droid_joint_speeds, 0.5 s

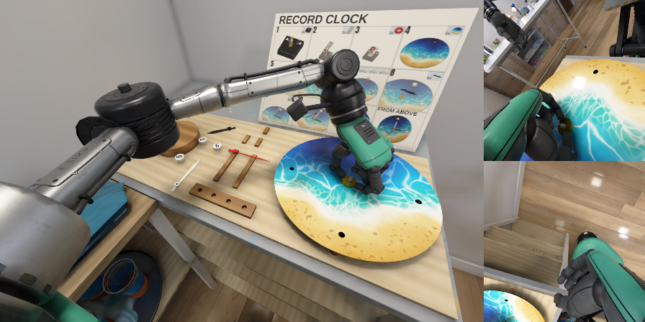R joints 127 124 -94 132 -66 91 -51, 338 -345 117, 40 82 -40, -17 -37 -92, 14, tips 15 32 125, 21 62 126, 4 62 126, -12 61 122, -28 64 109. L joints 99 20 -85 78 119 -78 -71, 493 -48 32, 1 -1 -100, 58 81 0, 12, tips 18 -28 107, 17 -64 108, 7 -45 63, -10 -42 56, -22 -42 51. Torso joints 151. Base. Head 23 32. Camera 191 36 370, 62 33 -71, 38 -92 -10

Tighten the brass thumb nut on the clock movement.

[0.01, 0.00, 0.01, 0.00, 0.01, 0.01, 0.01, 0.85, 0.000, 0.000, 0.000, 0.000, 0.000, 0.000, 0.000, 0.000, 0.000, 0.000, 0.000, 0.000, 0.000, 0.000, 0.000, 0.17, -0.76, -0.23, -0.93, -0.02, -1.12, -1.88, 1.00, 0.000, 0.000, 0.000, 0.000, 0.000, 0.000, 0.000, 0.000, 0.000, 0.000, 0.000, 0.000, 0.000, 0.000, 0.000, -0.003, 0.000, 0.000, 0.000, 0.00, 0.00]
